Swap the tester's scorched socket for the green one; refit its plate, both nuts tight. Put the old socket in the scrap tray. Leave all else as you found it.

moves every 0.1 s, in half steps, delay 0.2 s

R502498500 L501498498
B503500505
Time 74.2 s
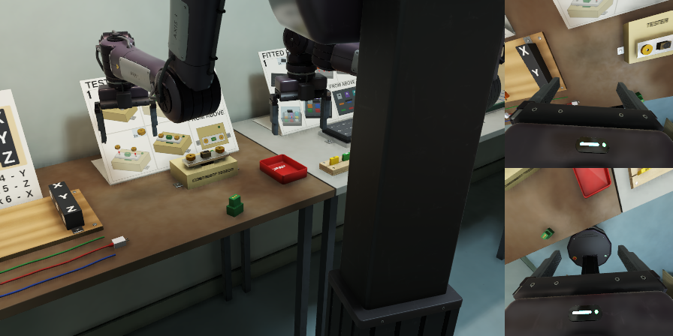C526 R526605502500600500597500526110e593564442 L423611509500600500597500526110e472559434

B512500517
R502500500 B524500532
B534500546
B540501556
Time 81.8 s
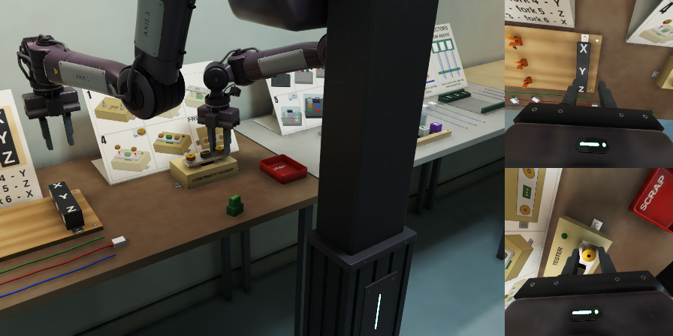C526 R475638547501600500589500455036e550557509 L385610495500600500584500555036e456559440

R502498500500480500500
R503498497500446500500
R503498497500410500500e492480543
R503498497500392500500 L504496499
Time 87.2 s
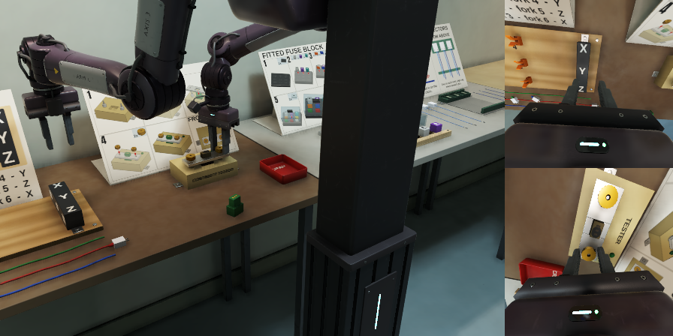C526 R475638547500600500432501574033e544540535 L385610495500600500584500555036e456560440

R501498498502608500500
R502498500500610502500
R502500500500610502500
R502500500500608500500
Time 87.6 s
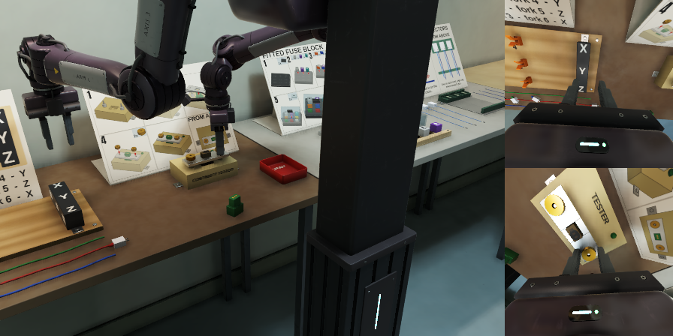C526 R475638547500600500509500600033e546545529 L385610495500600500584500555036e456560440

R501498498500608500500
R504498499500608500500e503520470
R502498500500610500500
R500498500502610500500
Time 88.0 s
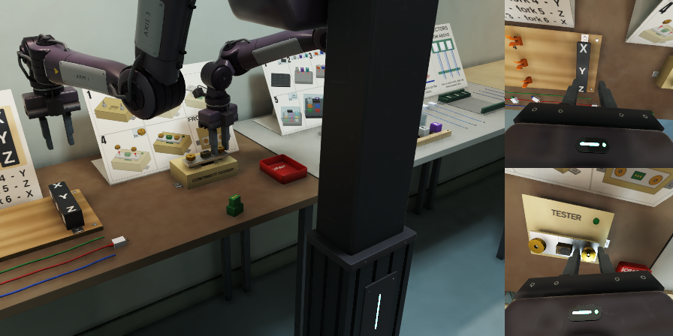C526 R475638547500600500580500560033e548551522 L385610495500600500584500555036e456560440

R504500499502608500500
R503498497500608502500
R504498499500600502500
R502498500500562500500
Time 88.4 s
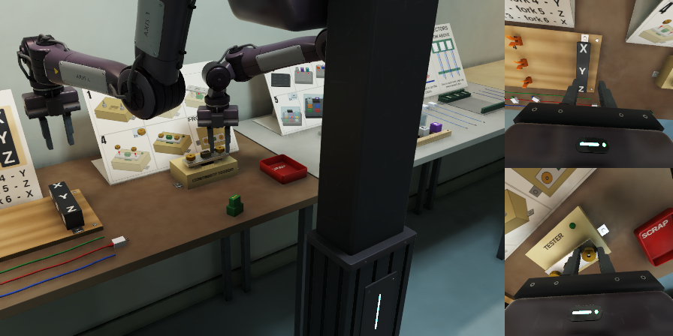C526 R475638547500600500598500480033e550556512 L385610495500600500584500555036e456560440

hold
hold
hold
R504498499502498500482
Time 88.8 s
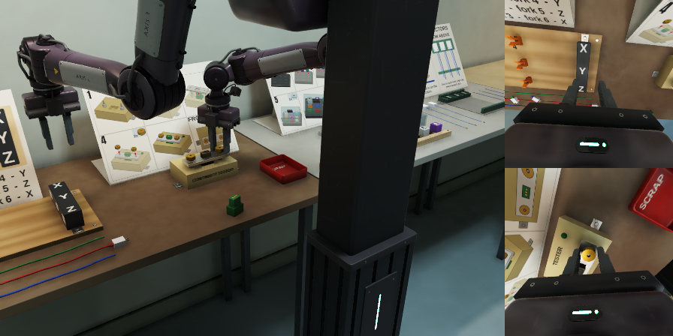C526 R475638547500600499589499454033e550557509 L385610495500600500584500555036e456559440

R504498499502496500500e497494513
R504498499500490500500
R502498500500480502500
R504500499500446500500
